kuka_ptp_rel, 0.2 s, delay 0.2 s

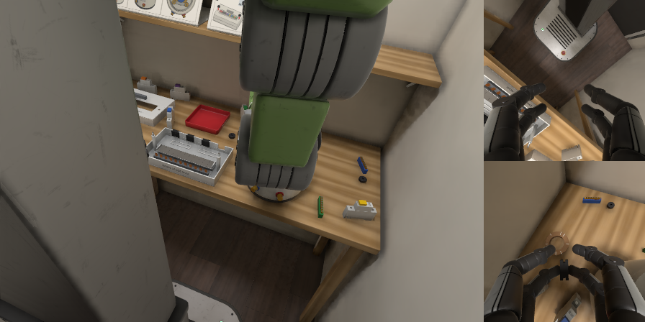R joints -17 8 41 55 111 111 -50, 620 -173 934, 33 -47 -82, -88 -47 -9, 25, tips 19 -21 146, 18 20 147, -18 11 145, -18 -12 145. L joints -4 -61 35 134 127 139 86, 194 191 918, 0 0 -100, -71 71 0, 58, tips 18 37 146, 18 -37 147, -18 -37 146, -18 37 147. Torso joints 769. Base. Camera -196 -233 1442, 70 20 -68, 35 -93 8

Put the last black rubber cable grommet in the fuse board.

R: PTP_REL {A1 -6.17, A2 3.31, A3 -1.26, A4 -4.91, A5 -5.74, A6 8.31, A7 5.23}
R: GRIP(25.6)
L: GRIP(58.2)
